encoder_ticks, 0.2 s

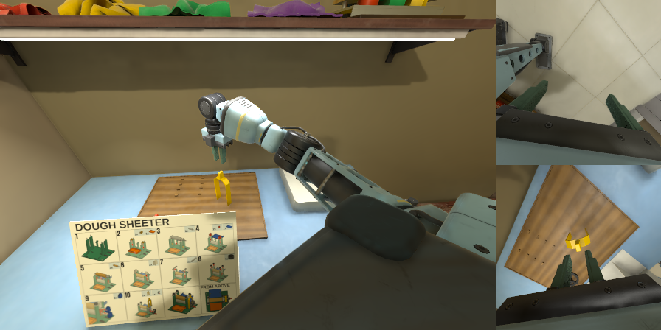R joints 92 23 -62 52 68 -105 94, 615 -267 1078, 0 0 -100, -94 -33 0, 26. L joints -5 15 -28 35 -158 17 -171, 13 323 417, -1 0 -100, 2 100 0, 110. Torso joints 506. Base. Camera 99 -50 1447, 67 -46 -59, -57 -82 0
3099,2314,1346,2635,2820,857,3117,26,1995,2220,1725,2451,254,2236,101,110,506,0,0,2048

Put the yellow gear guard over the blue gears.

3098,2315,1346,2637,2820,857,3117,26,1994,2220,1727,2452,252,2236,102,110,506,0,0,2048
